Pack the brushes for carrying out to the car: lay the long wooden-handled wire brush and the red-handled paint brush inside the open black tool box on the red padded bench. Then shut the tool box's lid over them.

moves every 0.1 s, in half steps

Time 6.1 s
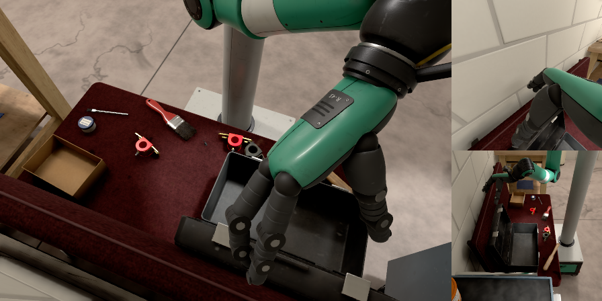C561 R530579267516579441403500474119t521486652i530630654m506630655

hold
Ri499500500m500498500
Ri497500500m500476498
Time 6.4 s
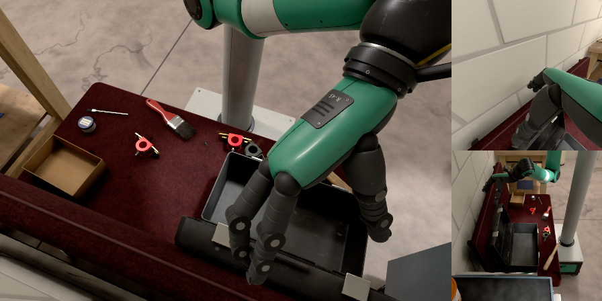C561 R530579267515579441403500474119t521486652i529630654m506629654

Ri494500500m501446482
Ri493500499m502433454
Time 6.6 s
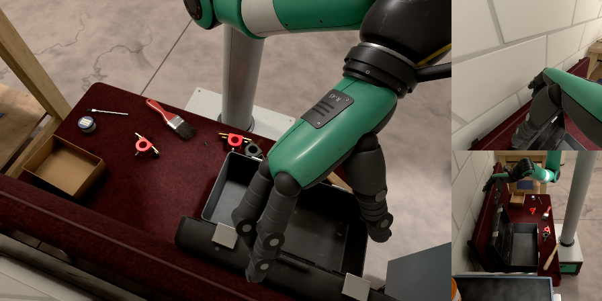C561 R530579267515579441403500474103t521486652i526629653m506591646

Rm502450448
Rm502477462
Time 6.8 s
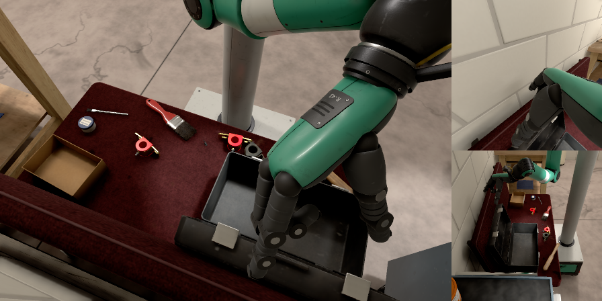C561 R530579267515579441403500474085t521486652i522626654m508557607

Rm501494484
Rm501498492
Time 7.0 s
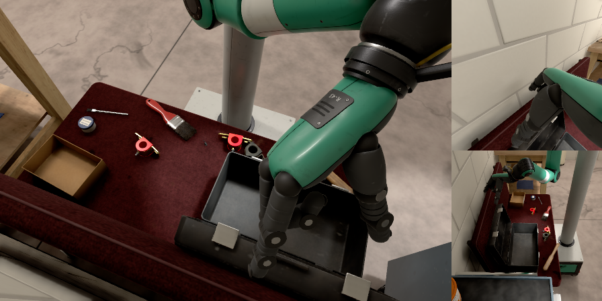C561 R530579267515579441403500474083t521486652i522625654m508554599

Ri499499500m500500494
R498510511501498497500t500506501i499494500
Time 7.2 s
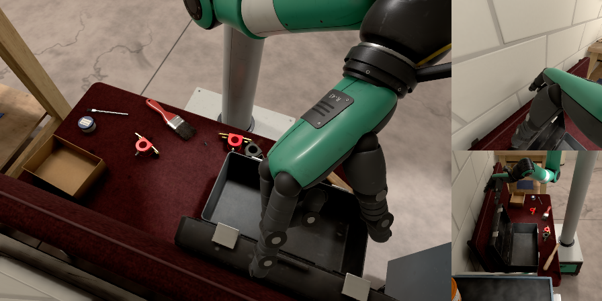C561 R530579267516579441403500474082t521486652i522623655m509554594

R493526528506494494500t500511501i499489500
R491542546509490488500t500513501i500491499
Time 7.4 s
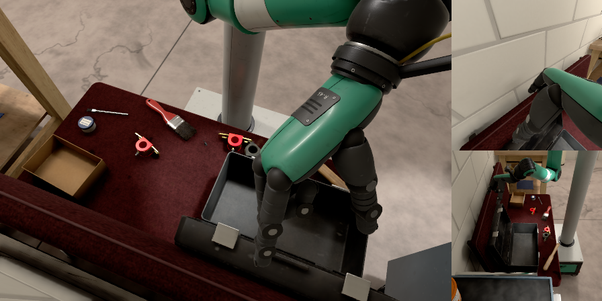C561 R529583271520580444404504471070t522494653i521615656m508555593

R487556560512486485500t500513500
R485562569515484484500t500512500i500495499
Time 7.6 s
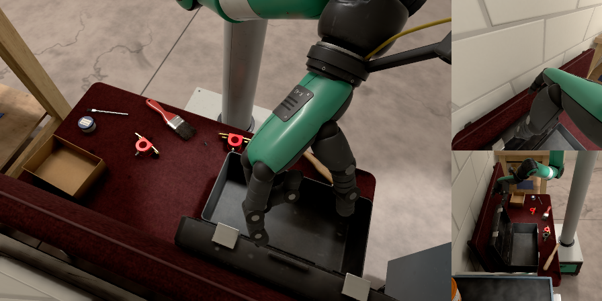C561 R528590278528582449406511467060t522502653i521612655m508555593

R484566574517484483500t500513500i500495500
R485568576518484485500t500506500i500494500
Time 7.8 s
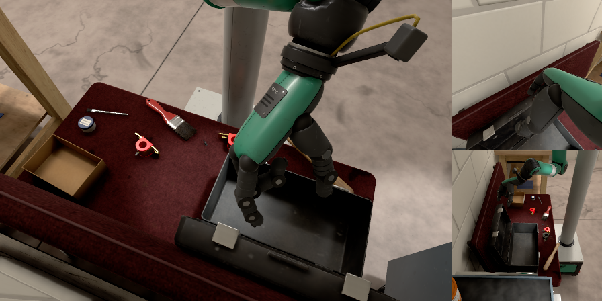C561 R527597287536583456410519462051t522509653i521608655m508555593

R485566578521484488500t500505500i500495500
R485564578524484489500t499500500i500499500
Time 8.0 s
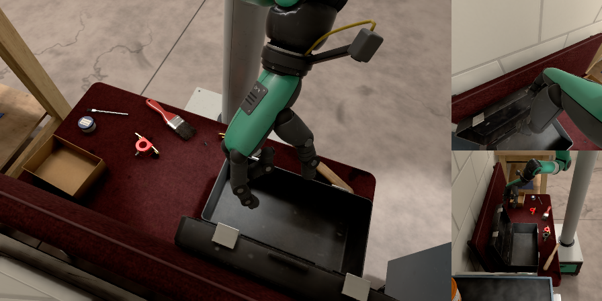C561 R526605296542584466413526458048t522511653i521605655m508555593

R484562578524484491500t500508500i501492500m500500498
R482560581526484495500t500502500i500498500m500500499
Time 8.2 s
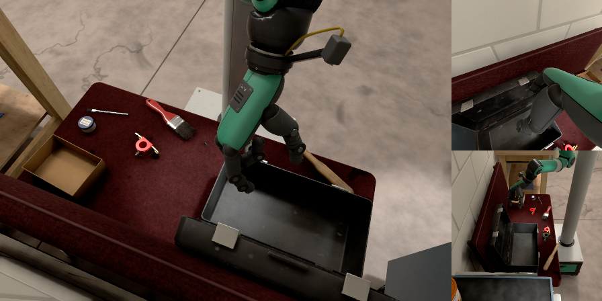C561 R524612305546586476416533456044t521514653i522602655m508555592

R482556581527484499500t500507500i500493500m500500499
R480554581528484501500t500498500i499502500m500500501
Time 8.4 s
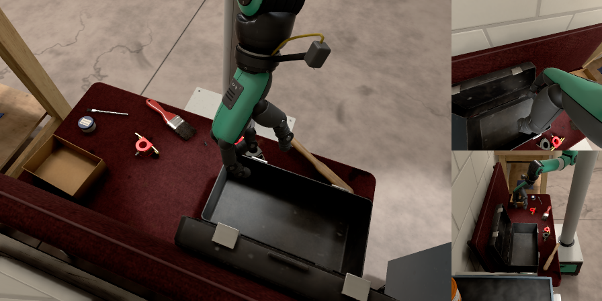C561 R522618315547587488419538455040t521516653i522600655m508555592

R479554582529484502500
R479554582530484506500i500503500
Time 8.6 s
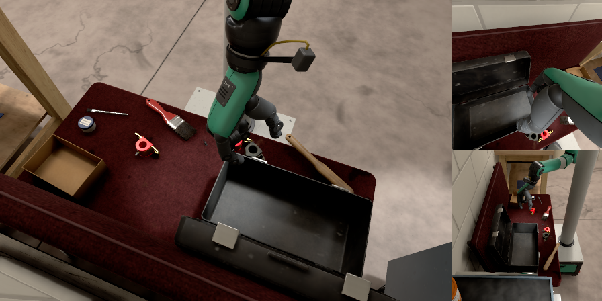C561 R520624324547588500422542454043t522514653i521602655m508555593

R476554581529482511500
R473552580529482515500
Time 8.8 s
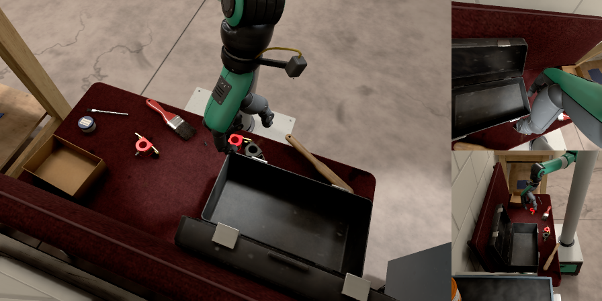C561 R517630334542590513423543453044t521513653i521602655m508555593

R471552579530482517500
R470550575528482518500
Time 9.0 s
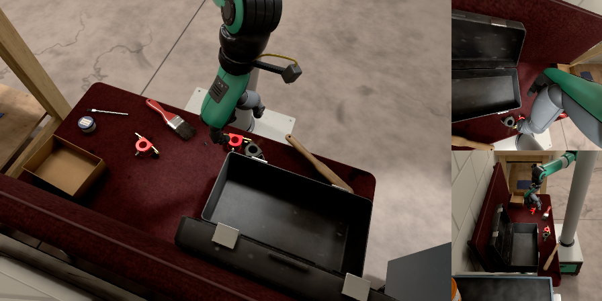C561 R514636343535590525423543453044t521513653i521602655m508555593

R465550574525482521500
R463550573521482524500
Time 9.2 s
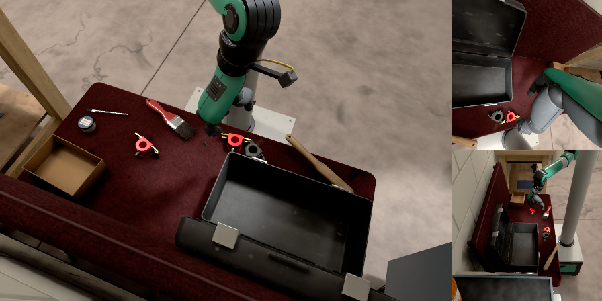C561 R509641352526590535423541451044t521513653i521602655m508555593

R462550571520482525500
R459550568518480526500
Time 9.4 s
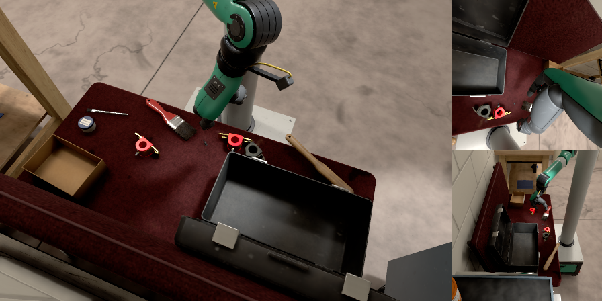C561 R504647360515589543423537449044t521513653i521602655m508555593

R456550567516480528500
R456548561514482527500
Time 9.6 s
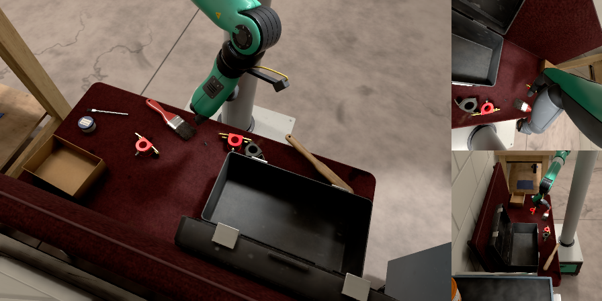C561 R499652368502587549423532445044t521513653i521602655m508555593

R458544549511484524500
R461540544508486523500
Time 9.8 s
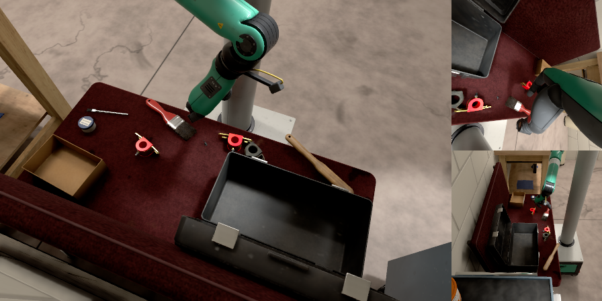C561 R494657373491585551424527441044t521513653i521602655m508555593

R463538539505486519500
R463536534504486518500
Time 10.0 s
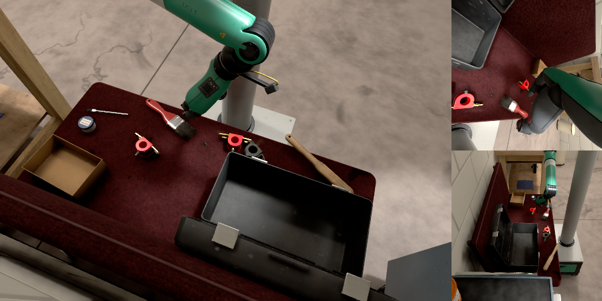C561 R489661377482584551425522437044t521513653i521602655m508555593

R467534531504488518500
R468534529504490518500
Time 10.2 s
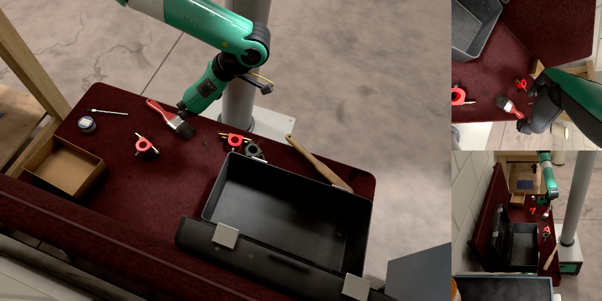C561 R485665380474582551427518434044t521513653i521602655m508555593

R467534527504490518500
R469536526502490518500
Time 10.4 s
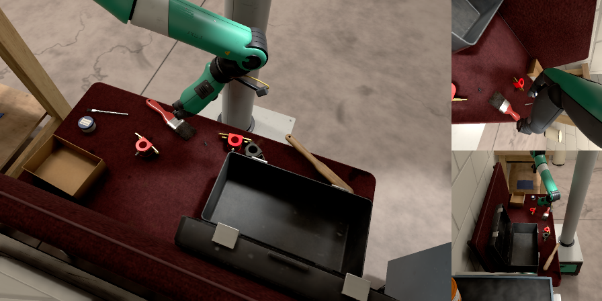C561 R480669383466579551429513431044t521513653i521602655m508555593

R471540525501490521500
R473542525501490521500
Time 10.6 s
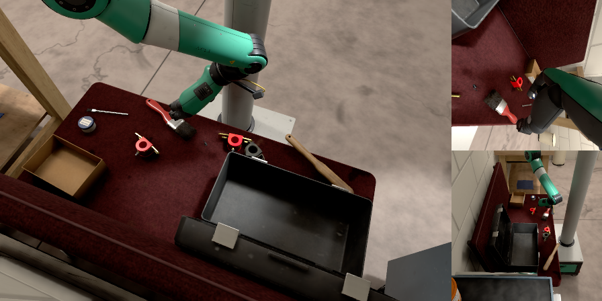C561 R476673385457576548431507428044t521513653i521602655m508555593

R478544523500490519500
R485544518501494515500
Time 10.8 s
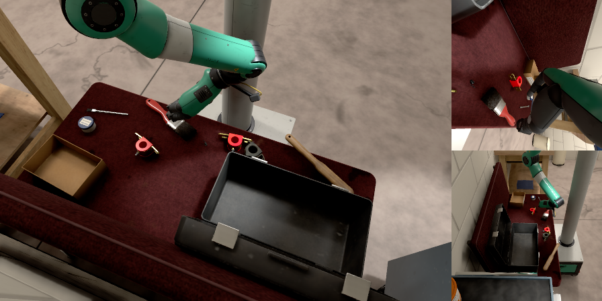C561 R474678387450573546433502425045t521513653i521602655m508555593

R493530511501498508500
hold
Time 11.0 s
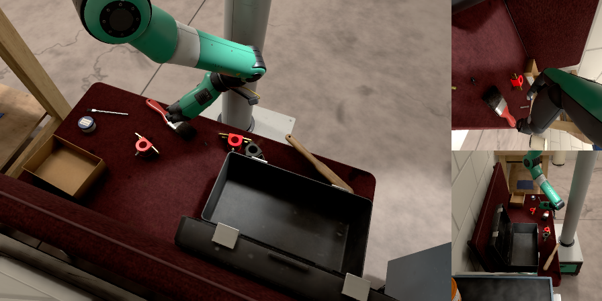C561 R473681388448572546434500425045t521513653i521602655m508555593

hold
hold
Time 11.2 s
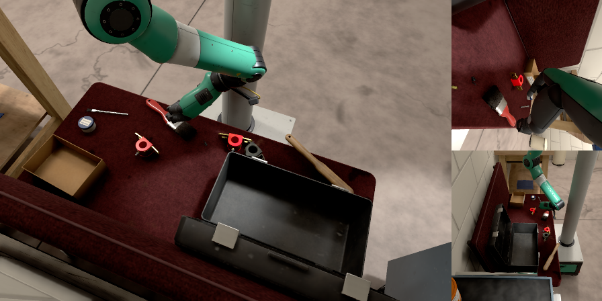C561 R473680388448572546433500425045t521513653i521602655m508555593

R497520503
R491542505
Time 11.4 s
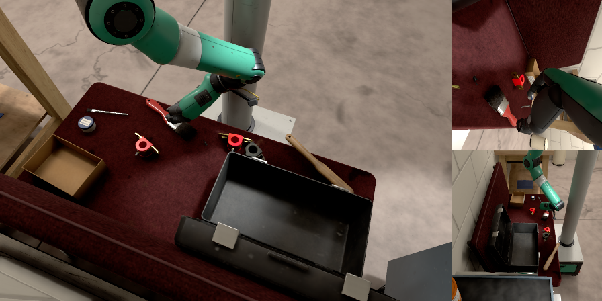C561 R472684388448572546433500425045t521513653i521602655m508555593

R487556505
R484566508500500500500
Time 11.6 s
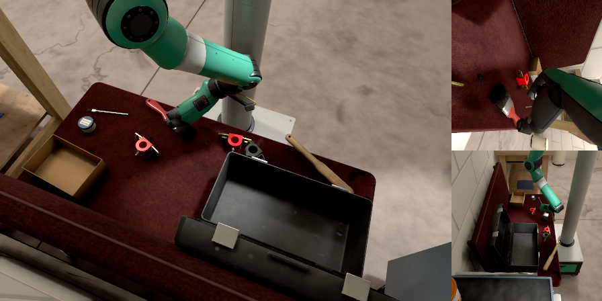C561 R471690389448572547434500425045t521513653i521602655m508555593

R484568508
R486564507
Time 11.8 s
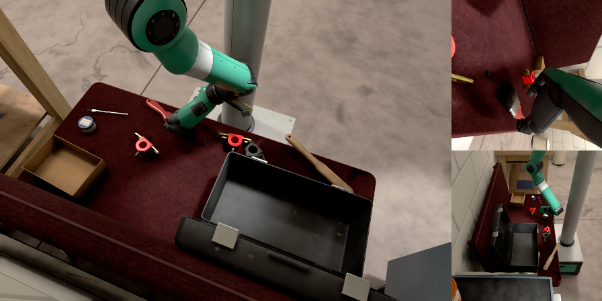C561 R469698390448572546434500425045t521513653i521602655m508555593

R488554509
R490544508
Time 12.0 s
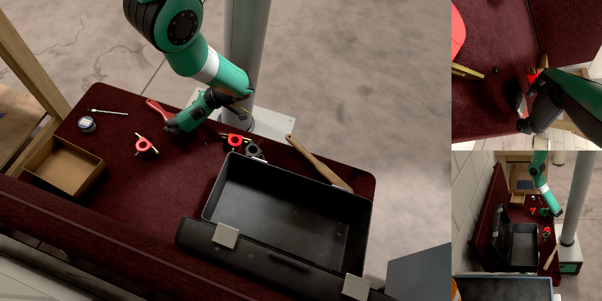C561 R467704391448572547433500425045t521513653i521602655m508555593

R494532506
R497522503
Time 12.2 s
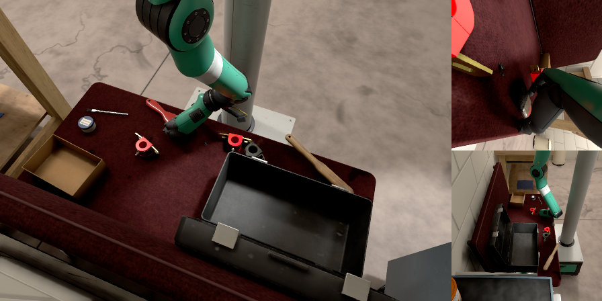C561 R467707391448572546434500425045t520513653i521603654m508555593

R499512503
hold
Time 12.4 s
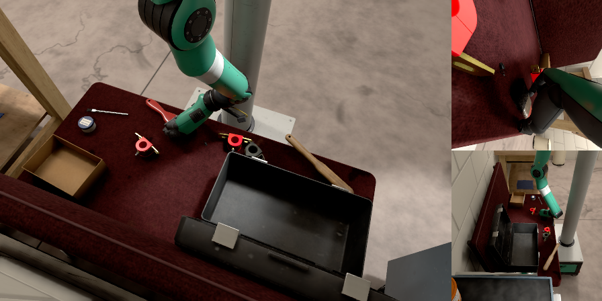C561 R467707391448572546434499425045t519513653i520603654m508555593

Rt503500500
Rt504500500
Rt503504500i501497500
R499504503t503506500i501495500
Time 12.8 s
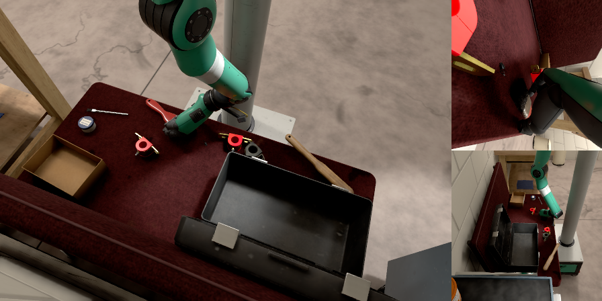C561 R467707391447572546434499425045t519513653i520603654m508555593

R499500503
hold
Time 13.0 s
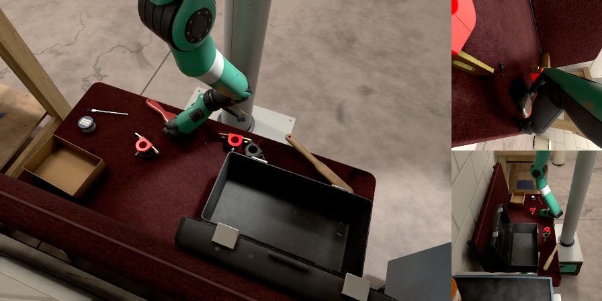C561 R467707392448572546434500425041t519516653i521601654m508555593

R500500500t502505500i501494500
hold
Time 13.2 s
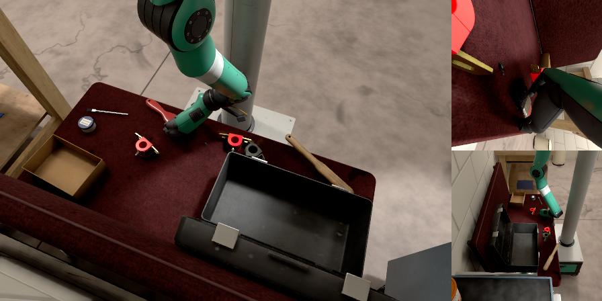C561 R467707391448572546434500425039t520518653i521600654m508555593

hold
Rt501504500i500495500
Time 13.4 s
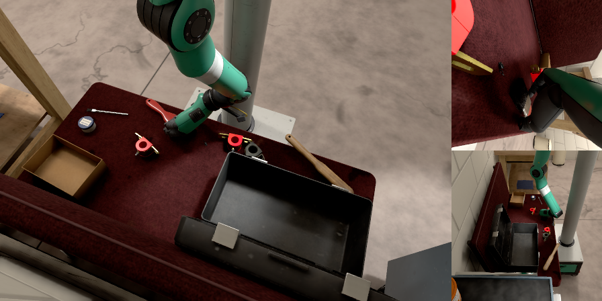C561 R467707391448572546434500425036t520519653i521598654m508555593

hold
hold
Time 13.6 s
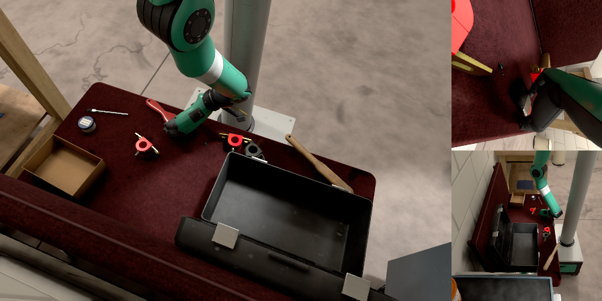C561 R467707391448572546434500425034t520522653i521597654m508555593

Rt501503500i500495500
hold
Rt501503500
Rt501503500i501495500
hold
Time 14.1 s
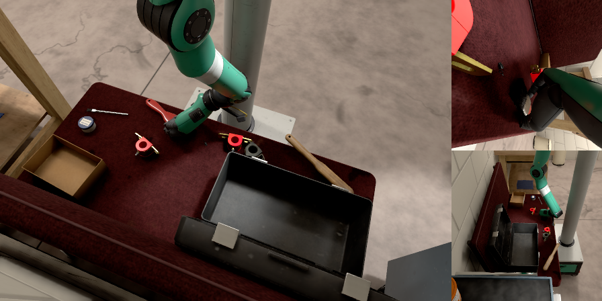C561 R467707391448572546434500425031t520524653i521596655m508555593

Rt501503500i501495500
R501500502i501495500
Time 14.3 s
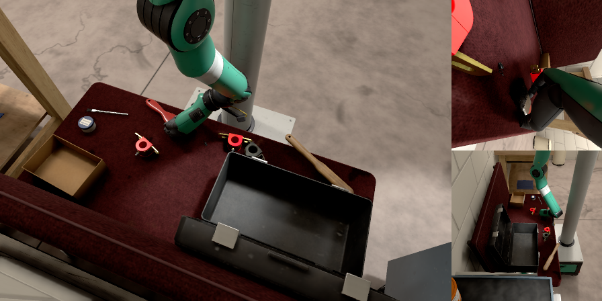C561 R467707391448572546434500425030t520525653i521596655m508555593

Rt501503500
Rt501499500i500499500
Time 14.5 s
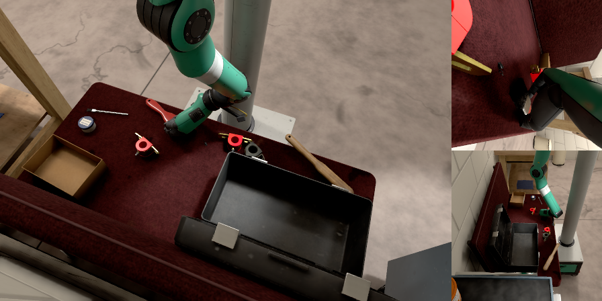C561 R467706391448572546434500425029t521525653i521595655m508555593

Rt501507499i501491499m500500498
R501500502t502515497i502483497m500499496
Rt502520496i503478496
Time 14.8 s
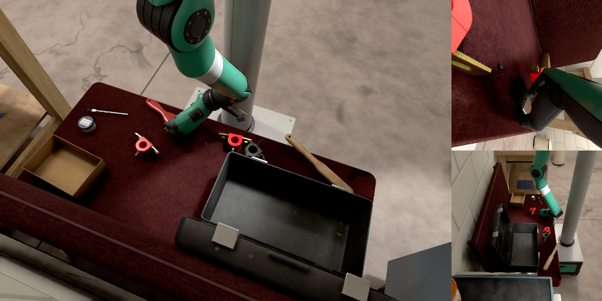C561 R466706391448572546434500425026t521527653i522593654m508554590

R503496501m500500496
R501482502t502520496i503479496m500500496
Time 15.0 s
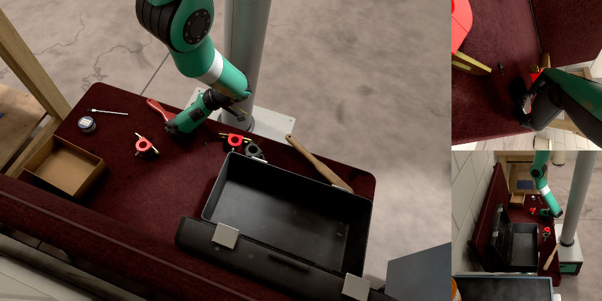C561 R467706392448572546434500425026t521527653i522592654m508554588

R500464500m500500496
R503444490500498500500m500500496
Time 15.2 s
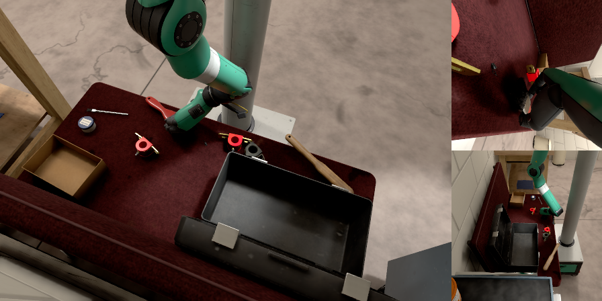C561 R467701391448572546434500425025t521527653i522592654m508554586

R508430480502496499500m500500496
R516434469502494499500
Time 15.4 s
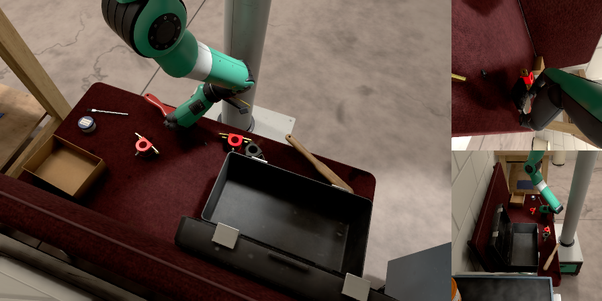C561 R468693389448572545435501424026t521527653i522592654m508554583

R522442460502492499500m500500496
R524452455500492500500
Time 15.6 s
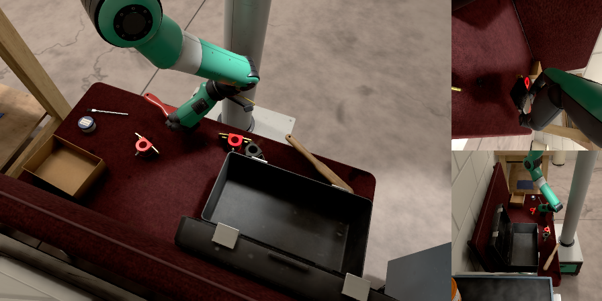C561 R471687384447572544438502422026t521527653i522592654m508554581

R524462453500492500500
R527468452499490498500m500502498
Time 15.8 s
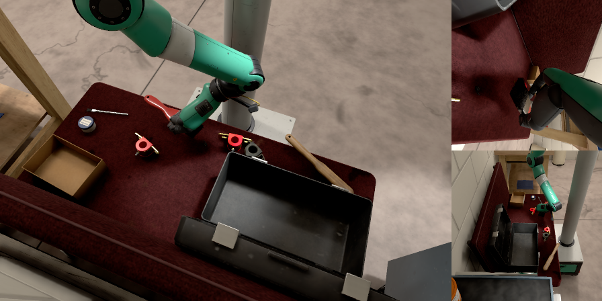C561 R473683379446572543440503420026t521527653i522592654m508554580

R530468449497490497500
R534468445497490497500
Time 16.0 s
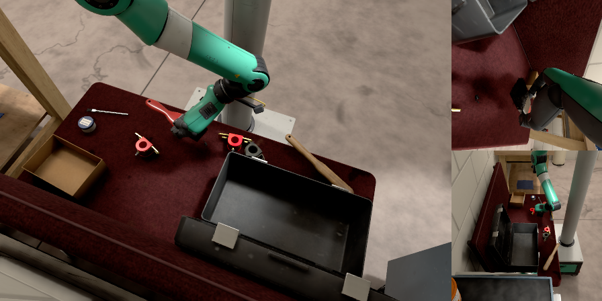C561 R477680373446573541442503418026t521527653i522592654m508556579

R536466440497488499500
R546462432497488499500
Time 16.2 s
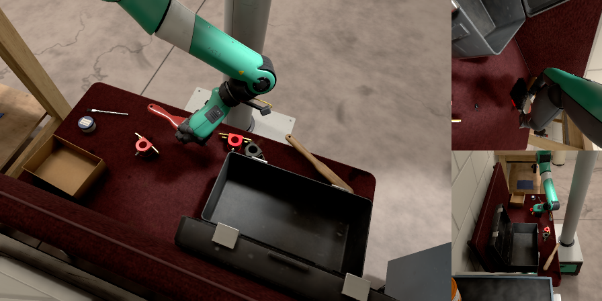C561 R481676367444573539446504416027t521527653i522592654m508556578

R556458427497488499500
R564460424496486499500
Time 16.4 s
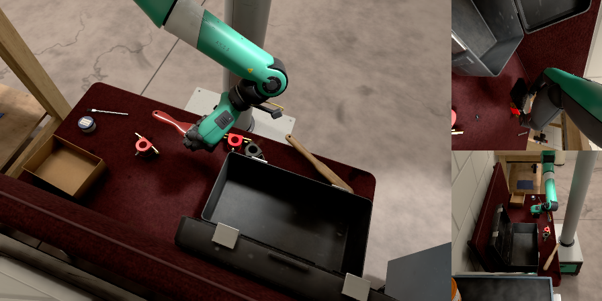C561 R487672359444574537449504414027t521527653i522592654m508556578

R568466424496486499500
R573472425496488501500
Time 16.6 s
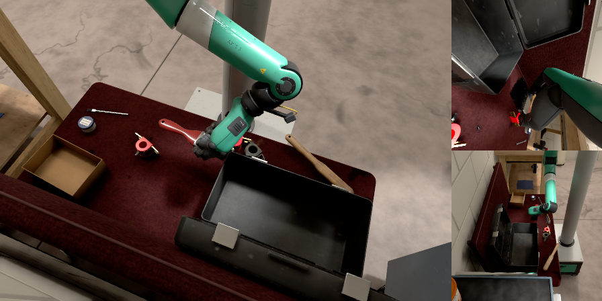C561 R495668350442575533453503412027t521527653i522592654m508556578

R576478428496490501500
R582484432498490501500
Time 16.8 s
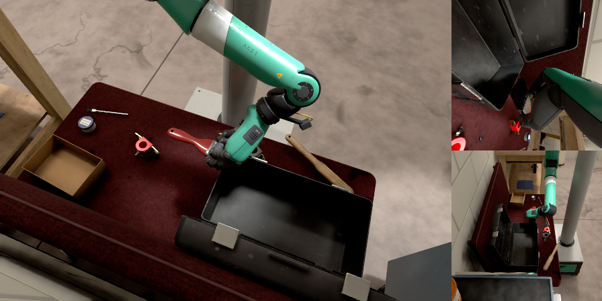C561 R503666343441575531456502410027t521527653i522592654m508556578

R585488435498492501500
R588490438497494499500
